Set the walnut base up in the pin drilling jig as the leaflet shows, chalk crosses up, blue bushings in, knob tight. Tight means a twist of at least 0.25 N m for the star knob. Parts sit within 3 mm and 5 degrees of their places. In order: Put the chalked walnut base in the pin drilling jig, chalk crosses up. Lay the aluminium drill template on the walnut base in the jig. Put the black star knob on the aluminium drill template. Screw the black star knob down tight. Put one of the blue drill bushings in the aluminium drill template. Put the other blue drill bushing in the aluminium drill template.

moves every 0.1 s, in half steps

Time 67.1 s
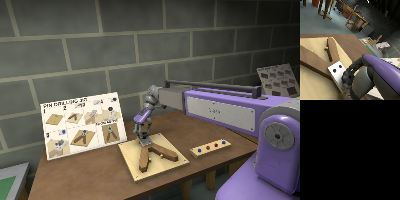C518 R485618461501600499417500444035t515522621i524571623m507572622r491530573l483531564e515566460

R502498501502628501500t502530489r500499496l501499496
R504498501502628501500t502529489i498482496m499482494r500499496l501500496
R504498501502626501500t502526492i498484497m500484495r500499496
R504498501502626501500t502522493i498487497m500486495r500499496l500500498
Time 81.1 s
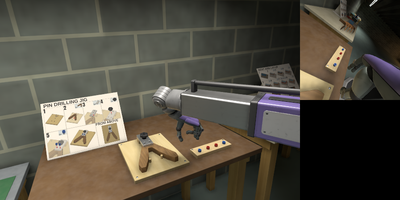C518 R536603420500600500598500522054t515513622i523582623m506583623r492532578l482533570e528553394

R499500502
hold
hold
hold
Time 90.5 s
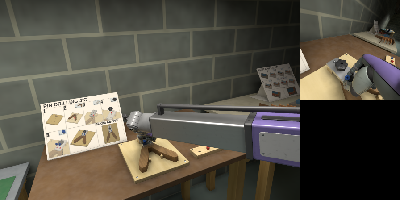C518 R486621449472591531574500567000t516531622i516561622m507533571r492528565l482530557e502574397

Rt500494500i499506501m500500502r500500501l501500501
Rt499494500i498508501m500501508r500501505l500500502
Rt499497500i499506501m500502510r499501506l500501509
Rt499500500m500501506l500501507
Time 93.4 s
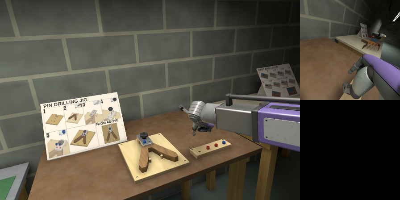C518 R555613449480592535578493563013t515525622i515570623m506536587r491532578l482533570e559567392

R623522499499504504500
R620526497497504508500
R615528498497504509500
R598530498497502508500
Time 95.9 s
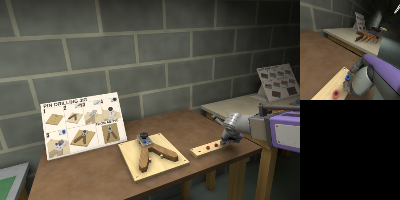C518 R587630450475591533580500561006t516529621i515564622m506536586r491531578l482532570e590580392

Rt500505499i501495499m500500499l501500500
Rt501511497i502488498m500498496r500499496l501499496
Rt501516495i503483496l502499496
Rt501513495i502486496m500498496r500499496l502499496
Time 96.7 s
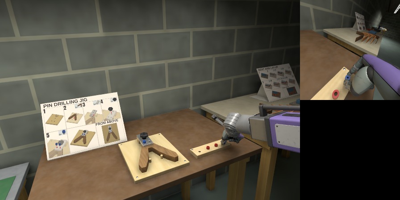C518 R587630450475591533580500561000t516534621i516559622m507533578r492530571l484530562e590580392

Ri503484495m500499496r500499496
Rt502515494m500499496r500499496l500500497
Rt502516494i503483495m500499496r500499496
R502496501m500500496r500500496
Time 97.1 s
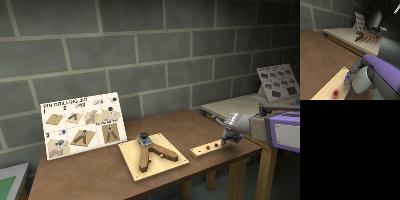C518 R587630450475591533580500561000t516534621i517559622m507532573r492528567l483530558e590580392

R500490500
R500480500
R494470500m500500498r500500497l500501500
R477462500500496500500
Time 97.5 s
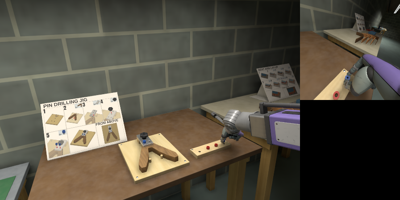C518 R587626450475591533580500561000t515534621i517559622m507532571r492529565l483531557e590577392

R455456501500492500500
R425454501500486500500
R404458502500482500500
R389464503501480503500
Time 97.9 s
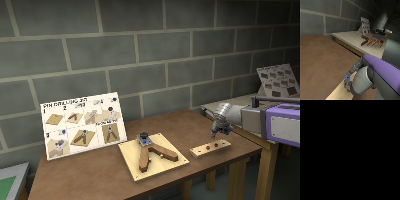C518 R574619450473591531575500567000t515534621i517559622m507532570r492529565l483531557e581570392

R382468503501480503500
R380472503499480502500t503517493r500500498
R380476503500478500500
R380480504500478500500
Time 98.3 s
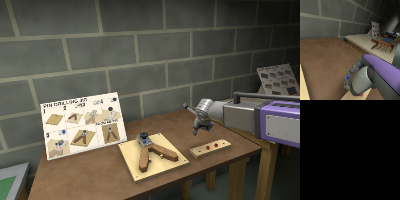C518 R548613451468591527564500577000t516533621i517559622m507532570r492528564l483531557e566566394

R378484504501478503500
R378484504501478503500
R379486502499478502500
R379490502500478500500
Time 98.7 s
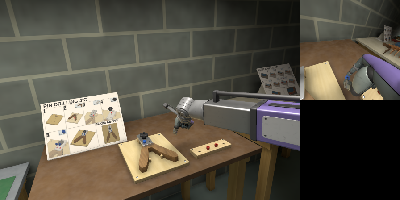C518 R524611451465591522552500585000t516533621i517559622m507532570r492528564l483531557e549564396

R380496503499478502500
R380502504501478503500
R386506504499480502500
R404512502499484502500
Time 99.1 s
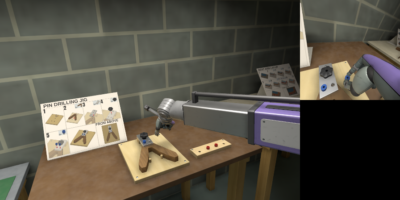C518 R501611452462591517540500592000t516533621i517559622m507532570r492528564l483531557e532565399

R427516502499486502500t504518493i502485495
R458518500
R483516500502496501500
R496508499
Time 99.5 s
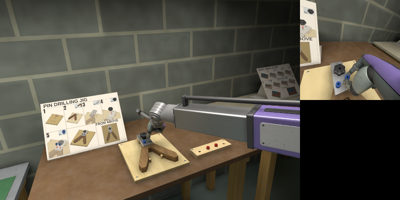C518 R492615452461591515535500594000t517534621i517560622m507532570r492528564l483531557e524568400

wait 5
R504496499
hold
hold
hold
R504500499
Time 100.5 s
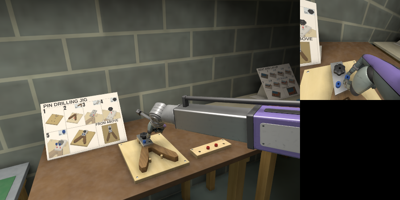C518 R493615452461591515535500594000t517535621i517560622m507532570r492528564l483531557e524568400

R504502499
R504506499
R503510499
R503512499
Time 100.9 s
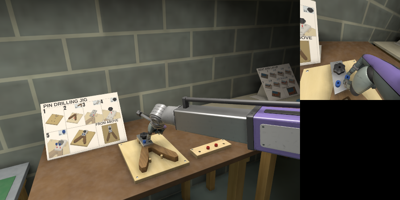C518 R493617452461591515535500594000t517535621i517560622m507532570r492528564l483531557e524570400

R503512499
R504514499
R503514499
R503512499
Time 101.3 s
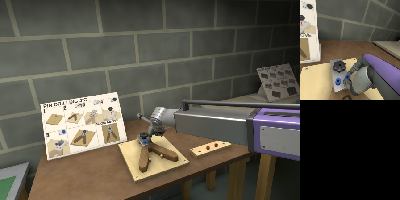C518 R493620452461591515535500594000t518534621i517560622m507532570r492528564l483531557e524572400

R502510501
hold
hold
hold
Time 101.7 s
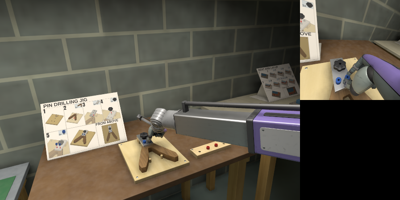C518 R493621452461591515535500594000t518535621i517560622m507532570r492528564l483531557e524574400

Rt500508497i500491498r500500499
Rt499500500i500501500r500500499l500500499
Rt500499500r499500500l500500499
Rr499500500l500500501
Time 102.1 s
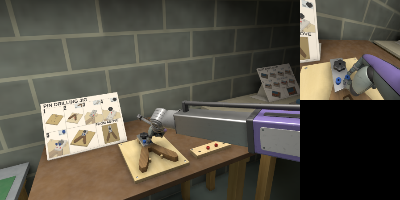C518 R493621452461591515535500594000t518533621i517562622m507532570r492528564l482531556e524573400

Rt500499500i500501500r500500501l500500501
Rt500499500r501500500
Rt500495500i500505501m500500501r501500500
Rt498493500i499506500m500501508r500500504l500500506
Rt497492501m500502509r499502510l500500509
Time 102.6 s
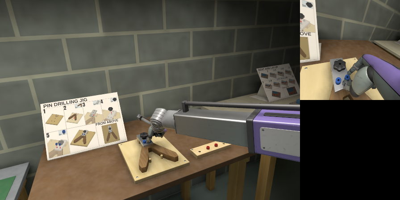C518 R493621452461591515535500594004t518530621i517566623m507532572r493528565l482531558e524574400

Rt496493501i498502500m500503510l500501510
Rt496494501m499503509r499501505l500501505
Ri499500500m499502507r500501503l500501502
Rm500501505r500501503l500501502
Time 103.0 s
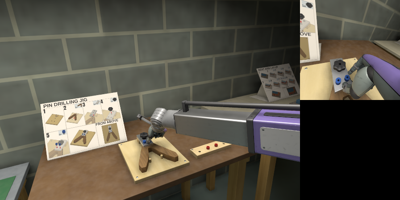C518 R493621452461591515535500594011t516526621i515568623m506535584r491530575l482532566e524573400

Rt496496501
R503494499m500501502r500501502l500500504
R503486499t496497501
R503468497
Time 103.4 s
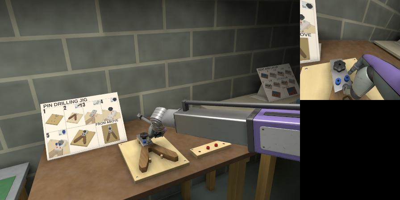C518 R493620452461591515535500593015t512522622i515568623m506536587r492531578l482532570e524573400

R507444492503500499500t501503500
R517422481508500494500t503501500i500504500
R528406468514500490500t503497499i500508500
R536398458519500490500t502492500i500510500
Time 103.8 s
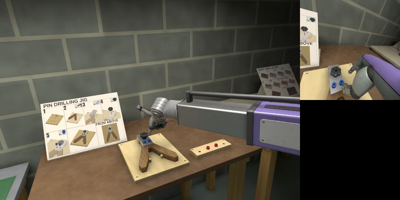C518 R496605448465591521535492593018t515522622i515573623m506537587r492532578l482532570e526562395

R539400454519500488500t500490500i500511500
R535414459519500490500t500489500i500512500
R526436469514500490500t500488500i500512499
R517462483508502494500t500488500i500511499
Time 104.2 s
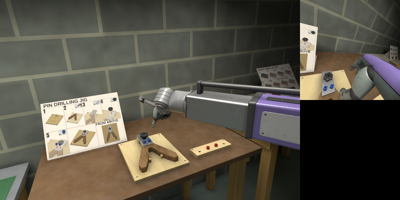C518 R503590441471591531534480592038t515509622i515587623m506537587r492532578l482532570e530552384

R509484493t500488500i500511498
Rt500488500i500511498
Rt500488499i500511497
Rt500490500i500509498
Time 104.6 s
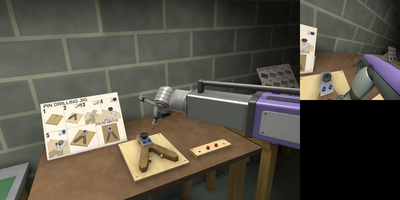C518 R503589441471590532535479591059t515494622i515600620m506537587r492532578l482532570e531551382

hold
hold
hold
hold
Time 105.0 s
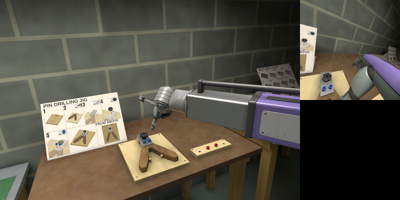C518 R503589441471590532535479591065t515490622i515603618m506537587r492532578l482532570e531551382

hold
hold
hold
hold
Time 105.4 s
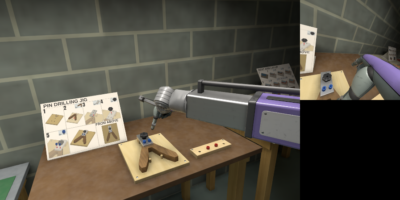C518 R503589441471590532535479591065t515490622i515603618m506537587r492532578l482532570e531551383

done
